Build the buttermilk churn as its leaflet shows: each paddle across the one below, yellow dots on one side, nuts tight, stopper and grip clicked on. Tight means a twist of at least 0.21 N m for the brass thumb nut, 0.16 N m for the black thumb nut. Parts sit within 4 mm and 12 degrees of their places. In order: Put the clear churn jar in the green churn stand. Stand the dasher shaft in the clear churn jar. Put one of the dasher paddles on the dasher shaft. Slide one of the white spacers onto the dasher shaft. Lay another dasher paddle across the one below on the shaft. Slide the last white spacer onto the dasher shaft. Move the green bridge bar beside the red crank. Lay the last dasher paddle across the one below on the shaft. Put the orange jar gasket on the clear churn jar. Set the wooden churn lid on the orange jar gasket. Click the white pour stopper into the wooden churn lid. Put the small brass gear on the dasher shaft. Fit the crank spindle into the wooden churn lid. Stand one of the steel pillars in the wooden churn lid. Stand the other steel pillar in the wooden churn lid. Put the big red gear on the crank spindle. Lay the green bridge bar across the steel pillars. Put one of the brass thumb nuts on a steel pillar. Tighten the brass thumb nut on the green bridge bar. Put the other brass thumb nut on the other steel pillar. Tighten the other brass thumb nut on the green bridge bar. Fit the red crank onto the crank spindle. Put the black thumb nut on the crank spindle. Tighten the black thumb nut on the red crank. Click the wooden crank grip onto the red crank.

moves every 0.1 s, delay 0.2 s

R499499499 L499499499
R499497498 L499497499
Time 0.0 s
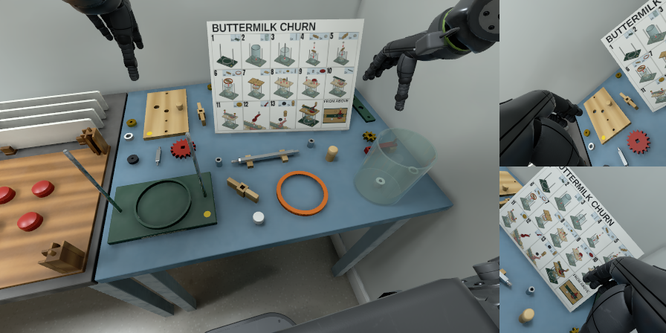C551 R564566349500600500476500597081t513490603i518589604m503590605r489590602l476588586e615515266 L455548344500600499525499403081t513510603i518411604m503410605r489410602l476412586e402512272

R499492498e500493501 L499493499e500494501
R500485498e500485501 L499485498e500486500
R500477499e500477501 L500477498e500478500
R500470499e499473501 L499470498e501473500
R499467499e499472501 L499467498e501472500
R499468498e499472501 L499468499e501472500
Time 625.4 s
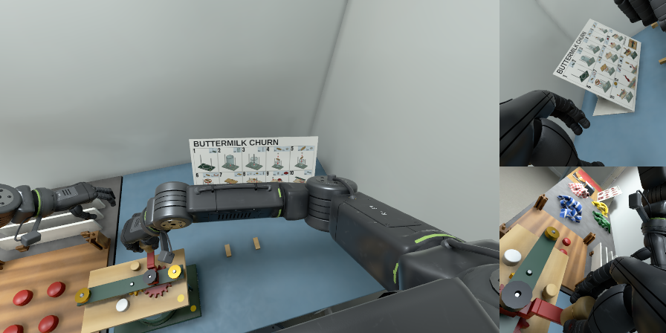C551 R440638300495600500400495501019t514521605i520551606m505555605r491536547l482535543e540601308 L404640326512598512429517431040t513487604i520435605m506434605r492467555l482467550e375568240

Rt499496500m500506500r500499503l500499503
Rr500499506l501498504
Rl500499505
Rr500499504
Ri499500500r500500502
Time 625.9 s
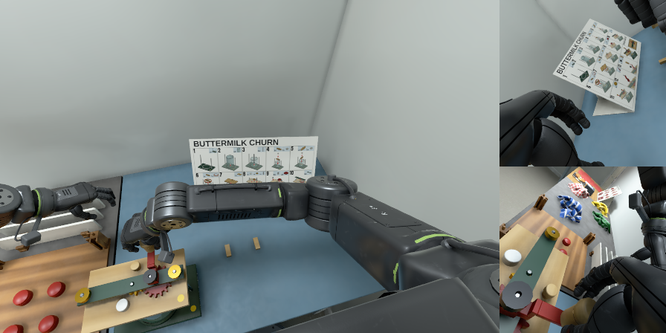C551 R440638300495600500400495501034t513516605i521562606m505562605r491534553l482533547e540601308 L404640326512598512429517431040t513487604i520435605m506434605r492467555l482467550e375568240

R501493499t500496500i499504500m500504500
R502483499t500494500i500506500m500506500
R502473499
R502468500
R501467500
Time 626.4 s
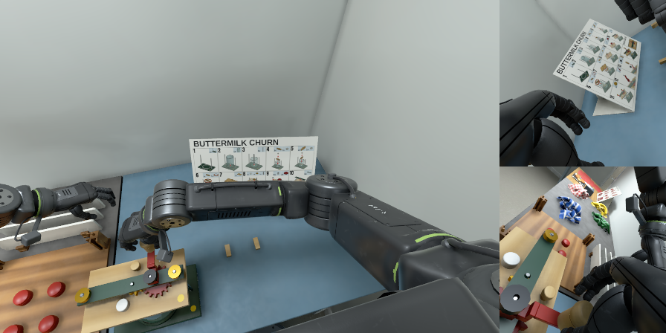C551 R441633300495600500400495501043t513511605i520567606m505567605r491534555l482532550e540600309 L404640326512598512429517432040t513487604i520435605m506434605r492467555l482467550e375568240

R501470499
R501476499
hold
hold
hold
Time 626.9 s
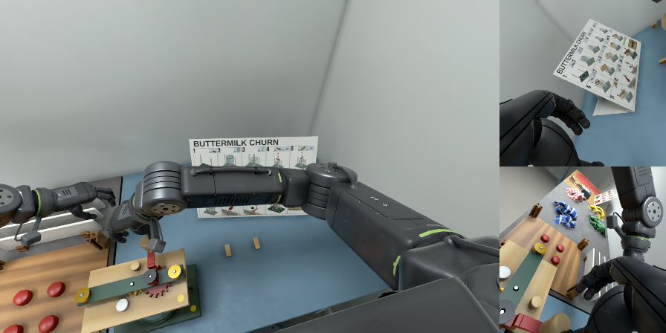C551 R441622300495600500400495501045t513510605i520568606m505568605r491534555l482532550e538596312 L404640326512598512429517432040t513487604i520435605m506434605r492467555l482467550e375568240

hold
hold
hold
hold
hold
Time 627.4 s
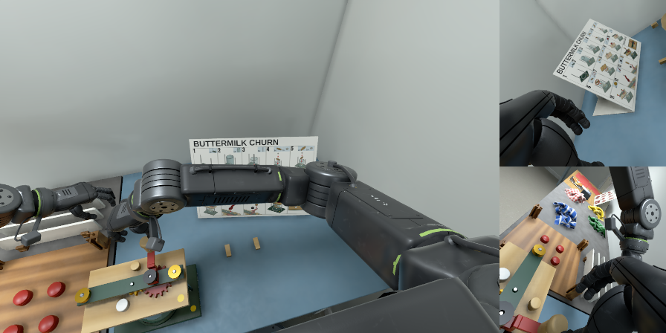C551 R441622300495600500400495501045t513510605i520568606m505568605r491534555l482532550e538596312 L404640326512598512429517431040t513487604i520435605m506434605r492467555l482467550e375568240

hold
hold
hold
hold
hold
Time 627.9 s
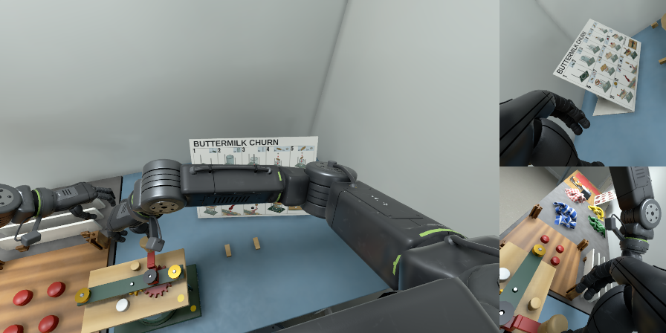C551 R441622300495600500400495501045t513510605i520568606m505568605r491534555l482532550e538596312 L404640326512598512429517431040t513487604i520435605m506434605r492467555l482467550e375568240

done
